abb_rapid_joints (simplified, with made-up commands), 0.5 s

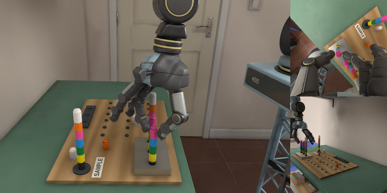R joints -24 18 -14 133 18 23 45, 544 108 135, 12 7 -99, 64 -77 2, 24, tips 0 -23 174, 30 102 172, 0 24 177, -30 102 173. Torso joints 506. Camera 679 599 425, -20 -90 -39, -98 21 3
MoveAbsJ [-23.6,18.2,-13.9,132.6,18.2,23.2,44.6], v10, fine, tool0;
g_MoveTo 23.7;
Set_thumb [0.0,-23.3,174.3];
Set_index [30.3,101.8,172.4];
Set_middle [0.0,23.7,177.0];
Set_ring [-30.3,102.2,172.8];
Set_torso [505.7];

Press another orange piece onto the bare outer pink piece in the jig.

MoveAbsJ [-26.4,17.1,-18.0,127.6,14.1,30.1,51.9], v100, fine, tool0;
g_MoveTo 27.6;
Set_thumb [0.0,-26.1,175.7];
Set_index [30.3,123.3,158.1];
Set_middle [0.0,24.4,178.0];
Set_ring [-30.3,124.2,158.0];
